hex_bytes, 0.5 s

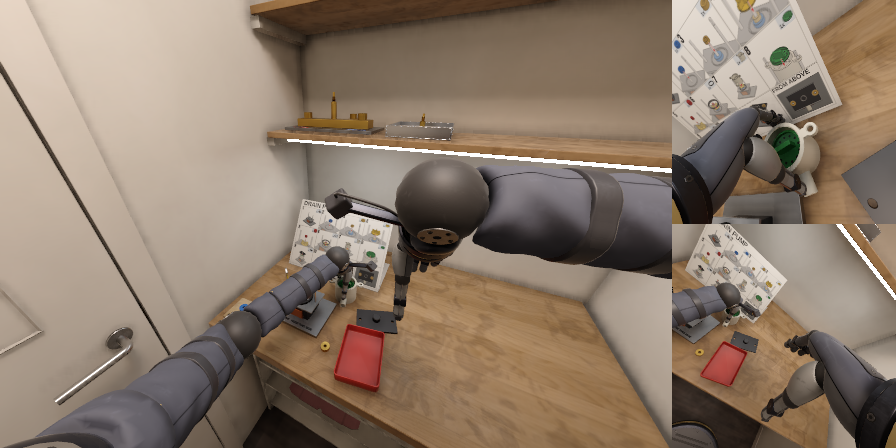R 114 270 283, 0 100 0, 38 0 93, 96, tips 15 -12 123, 21 106 124, 4 106 125, -13 107 122, -28 104 102. L 38 595 624, 0 100 0, -20 0 -98, 96, tips 15 11 124, 24 -104 125, 6 -104 125, -10 -40 64, -22 -40 56. Base. Camera 653, 0 48 88, 100 0 0

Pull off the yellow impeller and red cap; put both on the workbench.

80080080080080080000080080080080080080080080080080080080080080080080280B77480080080000080080080080080080080080080080180181880B80F832800800800
